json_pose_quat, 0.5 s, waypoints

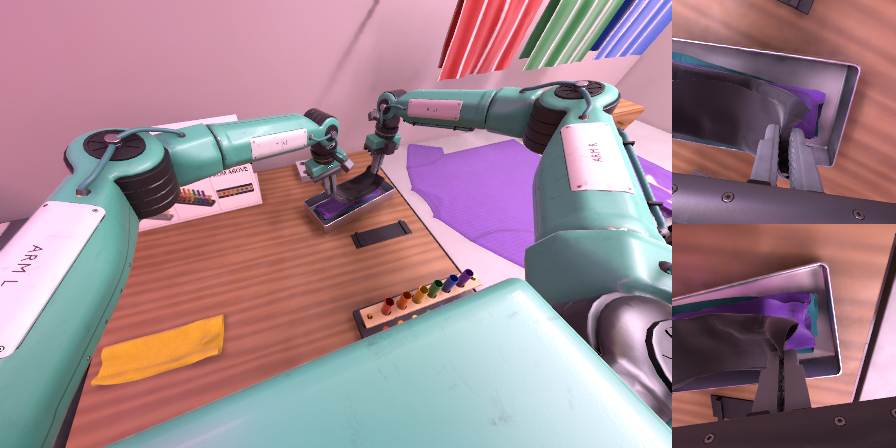R 684 -380 938, -3 14 -99, 21 -97 -14, 3. L 636 -198 943, 3 -12 -99, -21 97 -12, 10. Base. Camera 129 -30 1417, 60 -22 -77, -35 -94 0
{"right": {"position": [0.684, -0.380, 0.938], "rotation": [0.070, -0.992, -0.105, 0.009], "gripper": 0.003}, "left": {"position": [0.636, -0.198, 0.943], "rotation": [0.010, -0.105, 0.993, -0.060], "gripper": 0.010}, "base": [0.000, 0.000, 0.000]}

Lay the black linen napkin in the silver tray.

{"right": {"position": [0.684, -0.379, 0.934], "rotation": [0.069, -0.992, -0.105, 0.008], "gripper": 0.005}, "left": {"position": [0.636, -0.197, 0.939], "rotation": [0.012, -0.105, 0.993, -0.061], "gripper": 0.009}}
